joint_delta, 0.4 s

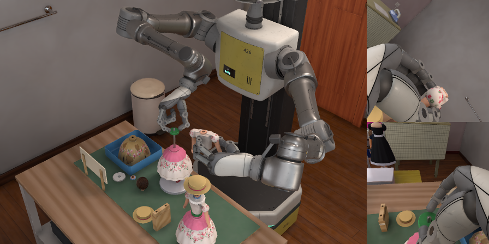R joints 106 31 -76 100 -120 86 -48, 605 116 257, 29 42 -86, 87 -49 6, 13, tips 16 30 123, 18 71 124, 7 47 72, -11 45 63. L joints 64 57 -4 55 126 -85 34, 724 363 424, -30 -95 -7, -96 30 -1, 24, tips 15 -28 134, 26 -68 135, 7 -70 135, -11 -47 60. Torso joints 522. Base. Camera 1463 1016 1239, -56 -56 -61, -70 71 -1

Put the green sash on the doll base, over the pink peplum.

R461482481516452497532487t500504499i501496498m500500500r500500500 L500500500500500500501485t493482495i499504499m499511495r500501500 B500500500
